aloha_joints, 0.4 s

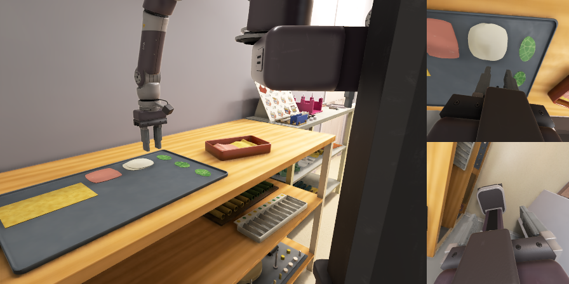R joints -11 14 36 120 0 10 10, 321 -138 1098, 0 0 -100, 0 -100 0, 94. L joints 47 66 17 76 1 21 -5, 358 509 938, 0 -1 -100, 70 -72 1, 32. Torso joints 928. Base. Camera -437 267 1195, 96 5 -29, 5 -100 2
[0.827, 1.144, 0.295, 1.335, 0.025, 0.371, -0.082, 0.34, -0.186, 0.241, 0.626, 2.092, 0.006, 0.183, 0.180, 1.00, 0.928, 0.000, 0.000, 0.000]

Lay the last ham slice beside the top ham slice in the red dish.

[1.029, 1.256, 0.228, 1.179, -0.003, 0.483, -0.169, 0.34, -0.186, 0.242, 0.626, 2.091, 0.003, 0.183, 0.182, 1.00, 0.928, 0.000, 0.000, 0.000]
